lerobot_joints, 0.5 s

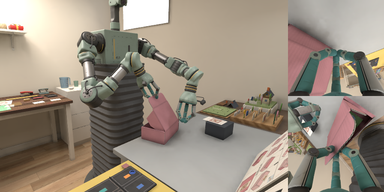R joints 35 20 -41 131 93 -132 -79, 418 -29 1015, 29 41 -86, -90 -18 -39, 0, tips 0 -11 145, 5 1 145, -4 2 146. L joints 64 11 -70 60 101 -92 -109, 589 4 919, -1 -31 -95, 100 0 -1, 0, tips 0 11 144, 9 -1 143, -5 -2 143. Torso joints 490. Base. Camera 1034 -722 1236, -69 69 -22, 70 71 1
{"right_j1.pos": 34.8, "right_j2.pos": 19.9, "right_j3.pos": -41.1, "right_j4.pos": 131.2, "right_j5.pos": 92.7, "right_j6.pos": -131.8, "right_j7.pos": -78.9, "right_grip.pos": 0, "right_thumb_x.pos": 0.0, "right_thumb_y.pos": -11.1, "right_thumb_z.pos": 144.8, "right_index_x.pos": 5.3, "right_index_y.pos": 1.3, "right_index_z.pos": 145.3, "right_middle_x.pos": -4.4, "right_middle_y.pos": 2.5, "right_middle_z.pos": 145.9, "left_j1.pos": 64.0, "left_j2.pos": 10.6, "left_j3.pos": -70.0, "left_j4.pos": 60.1, "left_j5.pos": 101.1, "left_j6.pos": -91.5, "left_j7.pos": -109.5, "left_grip.pos": 0, "left_thumb_x.pos": 0.0, "left_thumb_y.pos": 10.9, "left_thumb_z.pos": 143.6, "left_index_x.pos": 8.8, "left_index_y.pos": -0.8, "left_index_z.pos": 142.7, "left_middle_x.pos": -4.5, "left_middle_y.pos": -2.1, "left_middle_z.pos": 143.4, "t1.pos": 490.0, "forward.pos": 0.0, "left.pos": 0.0, "turn_left.pos": 0.0}

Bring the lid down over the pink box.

{"right_j1.pos": 32.3, "right_j2.pos": 15.2, "right_j3.pos": -42.6, "right_j4.pos": 130.2, "right_j5.pos": 80.2, "right_j6.pos": -133.8, "right_j7.pos": -72.2, "right_grip.pos": 20, "right_thumb_x.pos": 0.0, "right_thumb_y.pos": 10.9, "right_thumb_z.pos": 130.3, "right_index_x.pos": -23.4, "right_index_y.pos": -13.8, "right_index_z.pos": 119.5, "right_middle_x.pos": 25.3, "right_middle_y.pos": -14.8, "right_middle_z.pos": 118.1, "left_j1.pos": 62.2, "left_j2.pos": 5.4, "left_j3.pos": -68.7, "left_j4.pos": 48.1, "left_j5.pos": 97.7, "left_j6.pos": -87.0, "left_j7.pos": -119.0, "left_grip.pos": 12, "left_thumb_x.pos": 0.0, "left_thumb_y.pos": -10.9, "left_thumb_z.pos": 129.8, "left_index_x.pos": -17.3, "left_index_y.pos": 12.2, "left_index_z.pos": 121.2, "left_middle_x.pos": 21.3, "left_middle_y.pos": 12.7, "left_middle_z.pos": 119.5, "t1.pos": 489.4, "forward.pos": 0.0, "left.pos": 0.0, "turn_left.pos": 0.0}
